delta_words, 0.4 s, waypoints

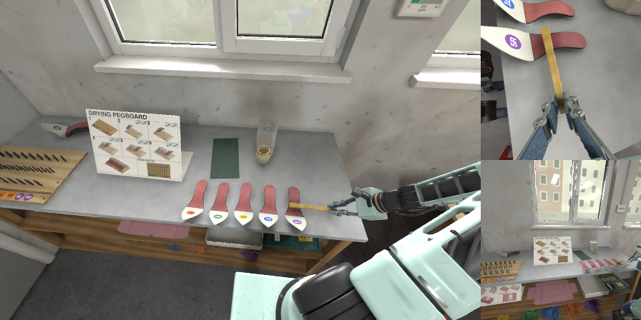R 371 717 368, -40 86 32, 11 -30 95, 13. Base. Head 6 49. Camera 759, 0 75 66, 100 0 0

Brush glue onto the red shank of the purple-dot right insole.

R left 2 down 2 near 16 tipnear 6 tipleft 1 close 3 B500500500 E499500
